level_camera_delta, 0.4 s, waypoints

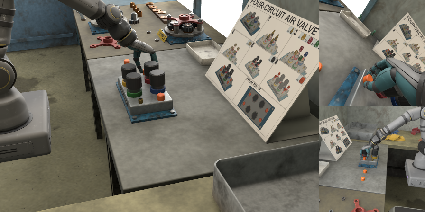R -57 504 1150, 0 100 0, 100 0 10, 14, tips 13 26 104, 20 53 105, 5 53 105. Base. Camera 562, -1 49 87, 100 2 0

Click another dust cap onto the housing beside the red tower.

R499508499500500500486t501514496i499493498m500494498 B500500500
